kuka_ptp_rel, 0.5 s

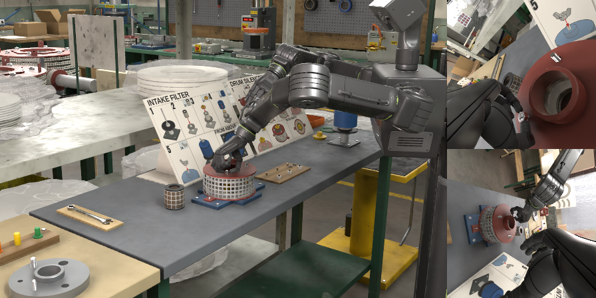R joints 95 59 -78 124 82 -57 -21, 491 -125 232, 53 -9 -84, 16 99 0, 72, tips 13 -3 104, 18 82 105, 4 81 105, -11 82 102, -23 82 89. L joints 110 30 -123 105 62 -71 90, 556 144 85, -5 17 -98, -98 -19 2, 6, tips 15 -25 90, 15 -52 90, 5 -36 60, -8 -34 53, -18 -33 49. Torso joints 643. Base. Camera 388 1690 614, 11 -95 -28, -99 -12 1

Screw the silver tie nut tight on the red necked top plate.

R: PTP_REL {A1 0.02, A2 -0.13, A3 -0.02, A4 -0.06, A5 -0.05, A6 -0.05, A7 0.07}
R: GRIP(72.2)
L: PTP_REL {A1 5.65, A2 6.12, A3 -7.08, A4 6.96, A5 -6.93, A6 20.49, A7 -18.12}
L: GRIP(0.3)
L: SET_thumb({thumb_x 2.1, thumb_y -20.1, thumb_z -10.2})
L: SET_index({index_x 3.1, index_y 16.2, index_z -8.0})
L: SET_middle({middle_x 0.0, middle_y 0.0, middle_z -4.5})
L: SET_ring({ring_x 0.0, ring_y -0.4, ring_z -2.6})
L: SET_little({little_x 0.3, little_y -1.0, little_z -3.3})
SET_base({forward -0.1, left 0.1, turn_left 0.05})
